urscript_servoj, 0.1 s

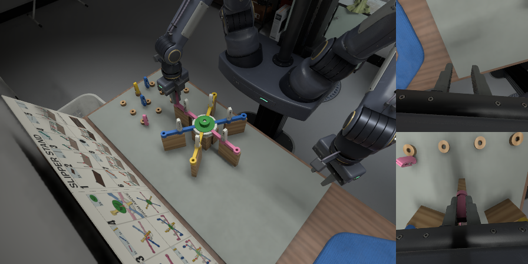R joints -44 45 -51 107 20 44 78, 444 -171 138, 0 0 -100, -100 0 0, 12. L joints 15 14 -6 105 -21 56 -34, 395 379 209, 0 0 -100, -40 -92 0, 32. Torso joints 534. Base. Camera 814 332 817, -39 -41 -83, -70 71 -2
servoj([-0.7720, 0.7853, -0.8985, 1.8688, 0.3545, 0.7620, 1.3532]) # right
rq_move(227) # right
servoj([0.2661, 0.2400, -0.1009, 1.8240, -0.3637, 0.9802, -0.5880]) # left
rq_move(180) # left
set_torso([0.534])
set_base([0.000, 0.000, 0.0000])

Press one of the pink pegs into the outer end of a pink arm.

servoj([-0.7742, 0.7930, -0.9020, 1.8646, 0.3505, 0.7665, 1.3584]) # right
rq_move(181) # right
servoj([0.2663, 0.2398, -0.1010, 1.8251, -0.3639, 0.9793, -0.5881]) # left
